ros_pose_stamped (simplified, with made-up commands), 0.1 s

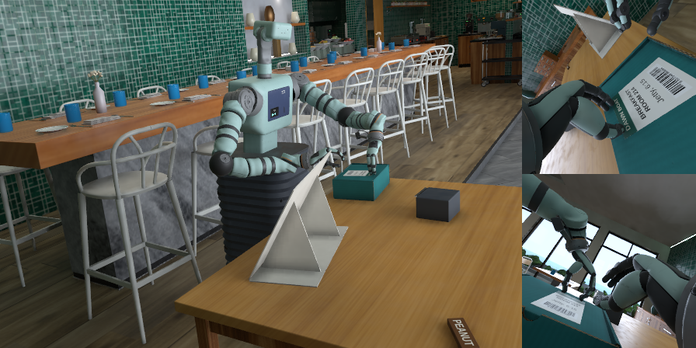R 445 -153 139, 77 41 -49, 56 -7 82, 26, tips 14 19 104, 18 57 105, 4 57 105. L 555 -90 93, 5 0 -100, -23 97 -1, 35, tips 11 -16 104, 18 -64 105, 3 -64 105. Base. Camera 1270 -1925 642, -54 80 -26, 84 54 -10
right_pose: {position: {x: 0.4453, y: -0.1531, z: 0.1390}, orientation: {x: 0.561, y: 0.657, z: 0.469, w: 0.184}}
right_gripper: {position: 0.0258}
right_thumb: {thumb_x: 0.0136, thumb_y: 0.0188, thumb_z: 0.1043}
right_index: {index_x: 0.0180, index_y: 0.0570, index_z: 0.1054}
right_middle: {middle_x: 0.0037, middle_y: 0.0575, middle_z: 0.1049}
left_pose: {position: {x: 0.5552, y: -0.0901, z: 0.0927}, orientation: {x: -0.115, y: 0.993, z: -0.002, w: 0.027}}
left_gripper: {position: 0.0353}
left_thumb: {thumb_x: 0.0109, thumb_y: -0.0161, thumb_z: 0.1039}
left_index: {index_x: 0.0178, index_y: -0.0644, index_z: 0.1053}
left_middle: {middle_x: 0.0034, middle_y: -0.0637, middle_z: 0.1052}
base: {forward: 0.0000, left: 0.0000, turn_left: 0.000}

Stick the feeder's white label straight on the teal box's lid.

right_pose: {position: {x: 0.4574, y: -0.1973, z: 0.1649}, orientation: {x: 0.562, y: 0.656, z: 0.469, w: 0.184}}
right_gripper: {position: 0.0500}
right_thumb: {thumb_x: 0.0131, thumb_y: 0.0069, thumb_z: 0.1042}
right_index: {index_x: 0.0180, index_y: 0.0710, index_z: 0.1054}
right_middle: {middle_x: 0.0037, middle_y: 0.0700, middle_z: 0.1049}
left_pose: {position: {x: 0.5575, y: -0.0899, z: 0.0986}, orientation: {x: -0.115, y: 0.993, z: 0.002, w: 0.028}}
left_gripper: {position: 0.0360}
left_thumb: {thumb_x: 0.0109, thumb_y: -0.0151, thumb_z: 0.1039}
left_index: {index_x: 0.0177, index_y: -0.0650, index_z: 0.1056}
left_middle: {middle_x: 0.0034, middle_y: -0.0641, middle_z: 0.1052}
base: {forward: 0.0000, left: 0.0001, turn_left: 0.000}
